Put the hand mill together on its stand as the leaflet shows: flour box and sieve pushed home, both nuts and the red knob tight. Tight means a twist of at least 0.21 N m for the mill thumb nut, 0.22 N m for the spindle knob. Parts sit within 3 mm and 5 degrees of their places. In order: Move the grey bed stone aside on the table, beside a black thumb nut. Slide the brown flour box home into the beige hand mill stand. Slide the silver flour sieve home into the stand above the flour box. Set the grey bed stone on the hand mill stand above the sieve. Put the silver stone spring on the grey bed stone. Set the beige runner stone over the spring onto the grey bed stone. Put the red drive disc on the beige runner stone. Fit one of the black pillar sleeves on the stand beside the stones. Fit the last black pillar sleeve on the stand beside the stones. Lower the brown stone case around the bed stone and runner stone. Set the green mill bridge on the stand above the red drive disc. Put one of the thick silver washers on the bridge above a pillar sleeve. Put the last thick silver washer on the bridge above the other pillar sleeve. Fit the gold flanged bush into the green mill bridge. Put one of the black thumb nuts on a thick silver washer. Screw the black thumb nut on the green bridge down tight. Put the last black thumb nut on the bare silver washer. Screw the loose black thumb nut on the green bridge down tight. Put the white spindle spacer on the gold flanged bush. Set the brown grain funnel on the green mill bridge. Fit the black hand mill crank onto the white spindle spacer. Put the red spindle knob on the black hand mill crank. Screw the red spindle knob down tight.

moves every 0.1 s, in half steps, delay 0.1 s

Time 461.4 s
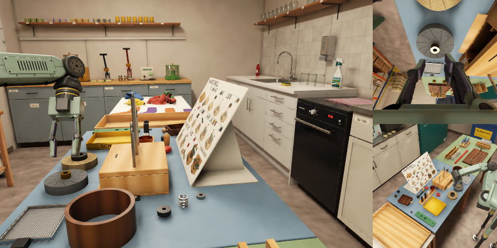C514 R416559414506586450599502516044e366505368

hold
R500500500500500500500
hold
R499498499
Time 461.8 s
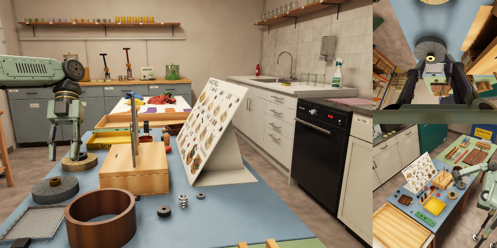C514 R416560413506586449599500513044e365506367

R498492490
R496486477
R493496461
R491512451
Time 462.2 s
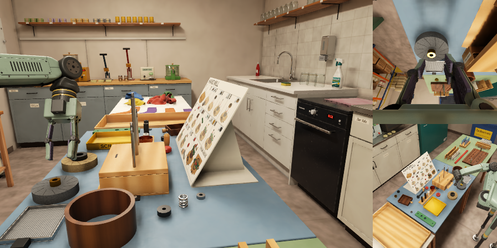C514 R416559409507586449599500513044e362506366

R493524458e458506483
R493528472e470500491
R498518487499500499500
R500506497
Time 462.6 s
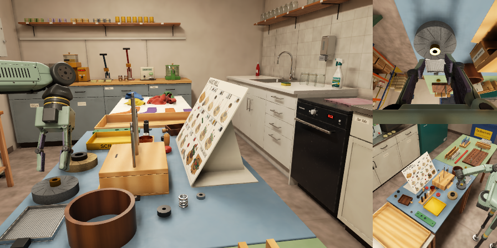C514 R414564401507586449599500513044e354508362

hold
hold
R500520503
R500536503
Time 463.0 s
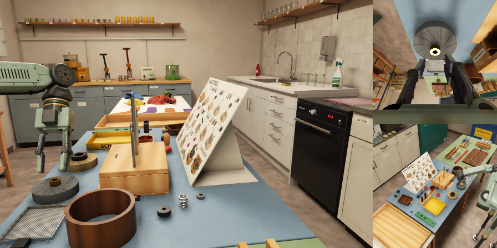C514 R414564401507586449599500513044e354508362

R500534503
R499522501
R500510500
hold
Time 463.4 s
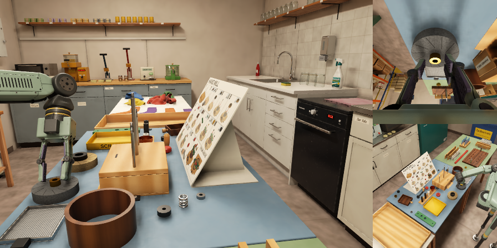C514 R414571402507585449599500513044e355510362

hold
R499500501500500500460
R500500500500500500460
R500500500500500500460
R500500500500500500460
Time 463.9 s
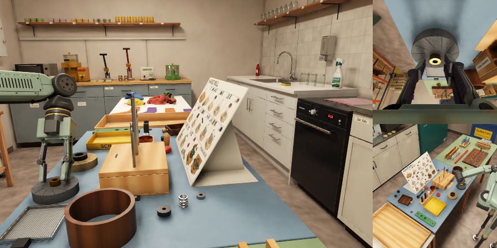C514 R414571402507586449599500513040e355510362

hold
hold
hold
hold
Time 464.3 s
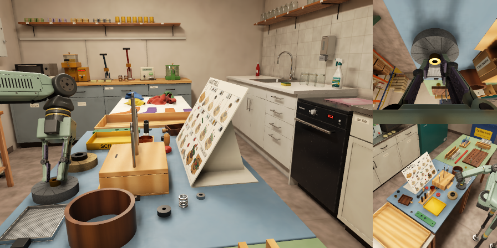C514 R414571402507586449599500513026e355510362

hold
hold
R506464497500498500500
R514428494500494500500
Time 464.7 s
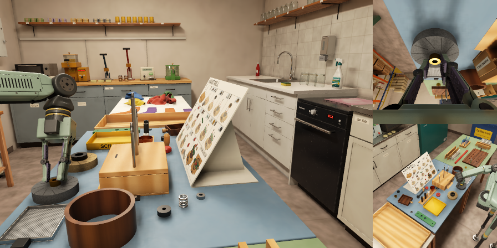C514 R414571402507586449599500513025e355510362

R532414489500490500500e493482504
R549418483499484499500e507500501
R571432473499476499500
R589446466499472499500
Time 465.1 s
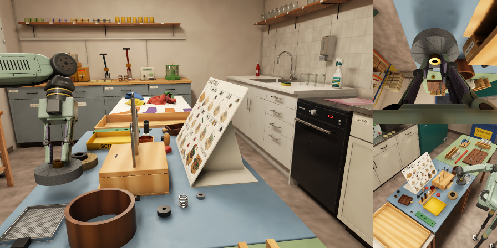C514 R420555399511586450598500521025e354508362

R603460462499468499500
R612472459499464499500
R616484458499460499500
R617492456500458497500
